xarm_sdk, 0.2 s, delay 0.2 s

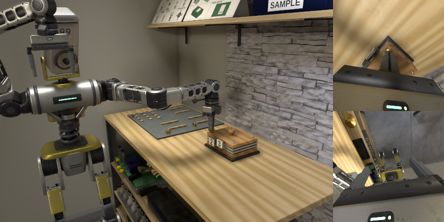R 337 -52 452, 0 0 -100, 0 -100 0, 110. L 320 623 102, 0 0 -100, -49 87 0, 3. Base. Camera 1311 -124 571, -85 43 -29, 46 89 -4
right.set_servo_cartesian([336.9, -52.4, 451.6, -179.9, 0.0, 0.0])
right.set_gripper_position(850)
left.set_servo_cartesian([320.0, 622.9, 102.5, 179.9, -0.1, -150.6])
left.set_gripper_position(22)
base.move(0.0, 0.0, 0.0)

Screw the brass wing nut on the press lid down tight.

right.set_servo_cartesian([337.2, -51.9, 451.6, -180.0, 0.0, 0.0])
left.set_servo_cartesian([320.7, 622.7, 102.4, 179.9, -0.1, -194.3])
left.set_gripper_position(26)
base.move(0.0, 0.1, 0.0)
